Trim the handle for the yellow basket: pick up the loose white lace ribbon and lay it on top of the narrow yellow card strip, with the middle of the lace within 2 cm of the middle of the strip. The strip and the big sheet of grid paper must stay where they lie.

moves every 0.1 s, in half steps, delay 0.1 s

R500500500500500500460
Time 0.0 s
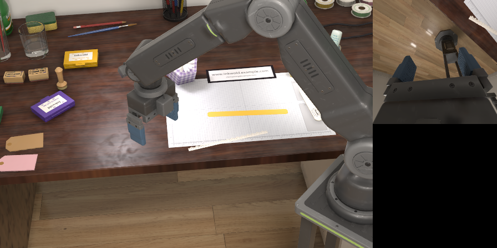C541 R477730508500600500566500576094

R510504506500502500460
R527508518500508500460
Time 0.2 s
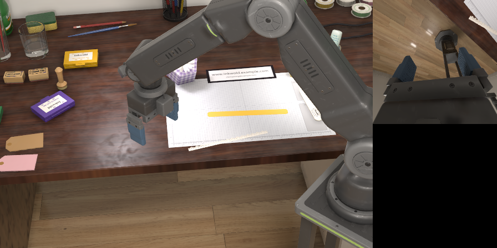C541 R477731508500600500566500575094

R548514532500514500500
R566518542500518500460
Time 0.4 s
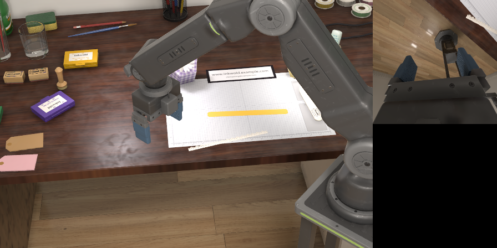C541 R480732511500600500568500573085

R577524551500518500460
R586526556500518500460
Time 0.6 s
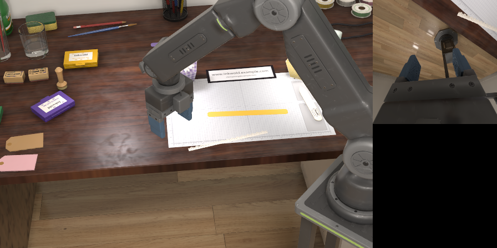C541 R488734515500600500573500568067

R591528559500520500460
R591530559500520500466
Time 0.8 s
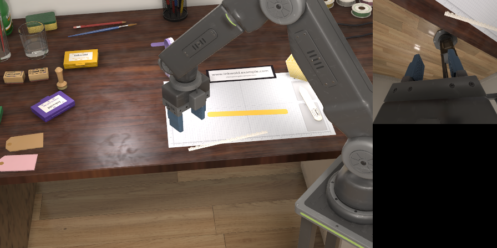C541 R497737521500600500577501563049

R591534559501520498500
R591536559501520498500
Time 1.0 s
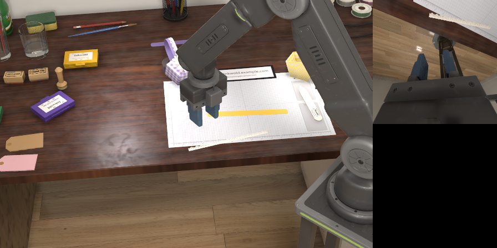C541 R507740527499600500582501557031

R589538558501520498500
R587540558500520500500
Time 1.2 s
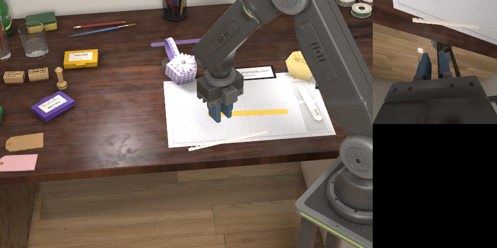C541 R516744533500600500586500551020

R586544556500518500500
R584550555500518500500
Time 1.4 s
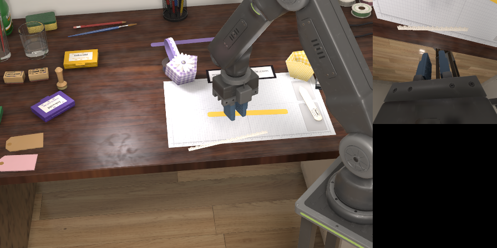C541 R523747538500600500589500546020

R572552548501520498500
R557552537501520498500
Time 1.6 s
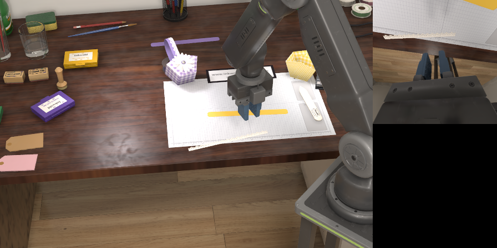C541 R532752543499600499591501541020

R536548525501516498500
R520540514500512500500
